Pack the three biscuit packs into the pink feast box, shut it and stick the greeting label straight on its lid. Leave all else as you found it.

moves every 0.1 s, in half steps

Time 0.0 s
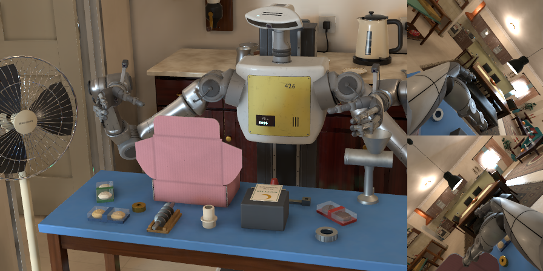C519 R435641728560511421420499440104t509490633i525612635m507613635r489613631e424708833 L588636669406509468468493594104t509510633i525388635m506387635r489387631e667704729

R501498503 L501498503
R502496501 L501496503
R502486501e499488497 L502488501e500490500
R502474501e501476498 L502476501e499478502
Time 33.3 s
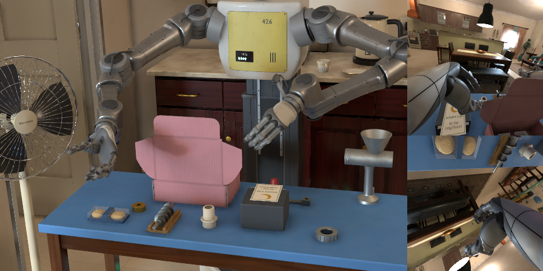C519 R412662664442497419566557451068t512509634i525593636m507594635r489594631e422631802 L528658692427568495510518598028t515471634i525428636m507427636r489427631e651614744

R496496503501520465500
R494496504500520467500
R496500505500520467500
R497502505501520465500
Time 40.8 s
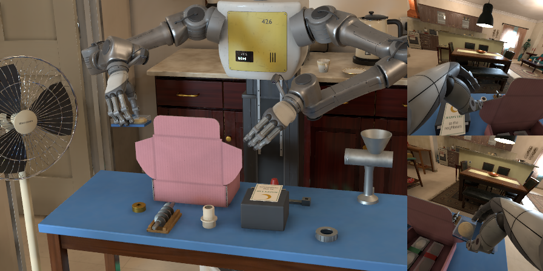C519 R443650726536592484469496405048t513518634i525582635m507582635r489582631e401628837 L528658692427568495510518598028t515471634i525428636m507427636r489427631e651614744

R562526585t500510498m500497499
R576542565503496499500t500510499 L502498501
R586556538504496500500t500510499
R589562513t500510499
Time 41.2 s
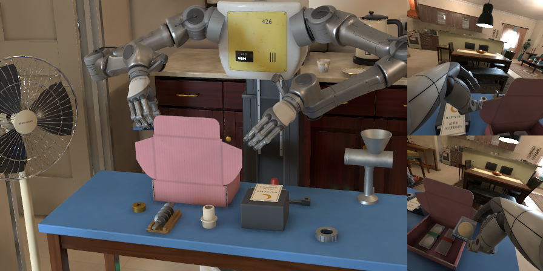C519 R459659737536592485471496405048t513518634i525582635m507582635r489582631e402635843 L528658692427568495510518598028t515471634i525428636m507427636r489427631e651614744

R590564492504498502500t500510499e537560449
R587566479504498502500t500510499
R583566471504498502500t499511499
R579564464503500504500t499511499i500496500
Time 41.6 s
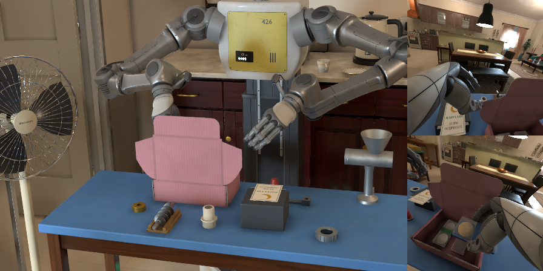C519 R477673732535593488472498404048t513518634i525582635m507582635r489582631e411648833 L528658692427568495510518598028t515471634i525428636m507427636r489427631e651614744

R578562462503500504500t499510499
R573560464503500504500t499510499
R558548470t499510498i500495499
R541532479502500501500t499510498
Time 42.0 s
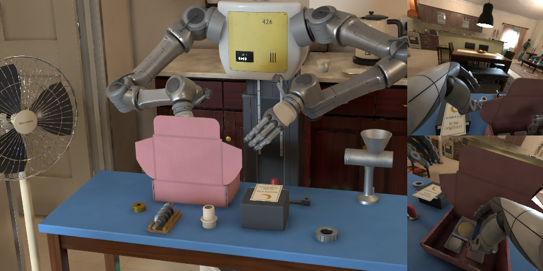C519 R490685725533594490472500404048t513518634i525582635m507582635r489582631e423658821 L528658692427568495510518598028t515471634i525428636m507427636r489427631e651614744

R520516490t499510498
Rt499510499
Rt499510499
Rt499510499
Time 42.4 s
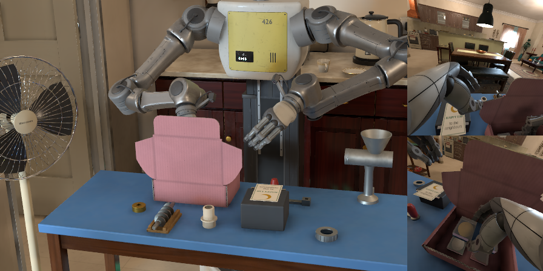C519 R492686724533594490472500404048t513518634i525582635m507582635r489582631e426659819 L528658692427568495510518598028t515471634i525428636m507427636r489427631e651614744

Rt499510499
Rt499510499
R497498501t499510499
Rt499510499
Rt499510499
R499498502t499510499
Rt499511499
Rt499511499
